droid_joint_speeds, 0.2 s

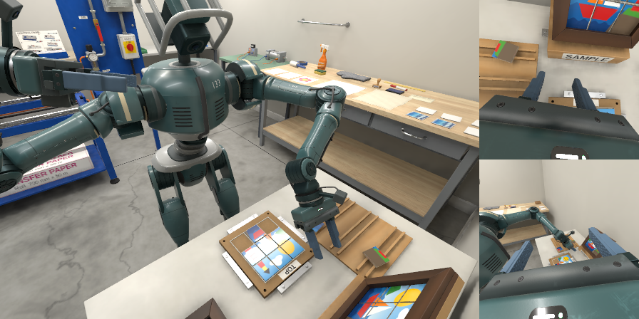R joints 51 70 0 114 -44 68 -33, 358 -227 488, 31 94 -16, 94 -27 23, 110. L joints 91 29 -107 94 -131 61 78, 603 111 81, 63 -1 -78, -5 -100 -3, 54. Torso joints 397. Base. Camera 786 -275 603, -69 44 -57, 53 84 1

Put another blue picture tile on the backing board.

[-0.02, 0.00, 0.02, 0.00, 0.00, 0.00, -0.01, 0.00, 0.05, 0.52, -0.12, -0.22, 0.19, -0.75, -0.73, 0.51, 0.002, 0.000, 0.000, 0.00]
